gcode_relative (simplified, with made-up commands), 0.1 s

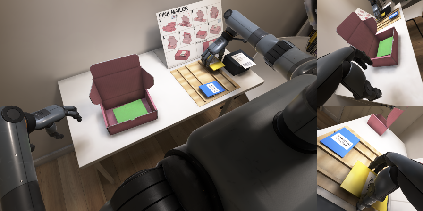R 586 -421 832, 0 3 -100, 1 100 3, 78, tips 17 -6 124, 27 88 125, 6 89 125, -16 89 121. L 477 364 936, 8 -13 -99, -47 87 -15, 65, tips 16 -6 123, 27 -88 125, 6 -88 124, -13 -40 66. Base. Camera 42 225 1501, 52 -28 -81, -48 -88 0

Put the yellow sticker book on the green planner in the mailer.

T1 G91 G1 X-0.1 Y-0.2 Z17.6 A0.0 B0.0 C0.0 S62.7
T2 G91 G1 X0.0 Y0.0 Z0.0 A0.0 B0.0 C0.0 S65.8
